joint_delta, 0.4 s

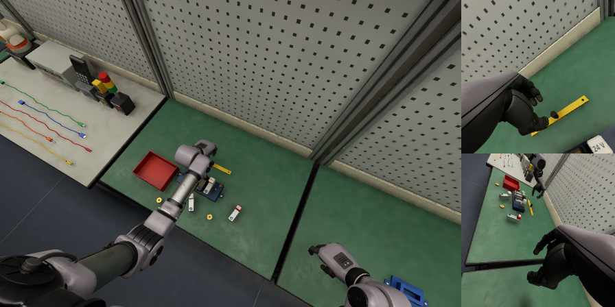R joints -17 16 125 42 -80 -44, 338 -235 1049, 0 0 -100, 57 82 0, 21, tips 15 21 124, 23 72 125, 5 43 74, -11 40 66, -27 37 59. L joints 8 4 76 4 -47 -1, 527 306 946, 1 1 -100, -100 -1 -1, 32, tips 15 -23 124, 23 -70 125, 5 -70 126, -11 -40 66, -27 -38 59. Torso joints 714. Base. Camera 215 29 1806, 39 21 -90, 47 -88 0

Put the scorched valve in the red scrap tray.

R500500500499500500499t500500500i499499500m500500500r500500499l500500500 L368486656479475514504t500502500i500498500m500498500r500500500l500500500 B500500500
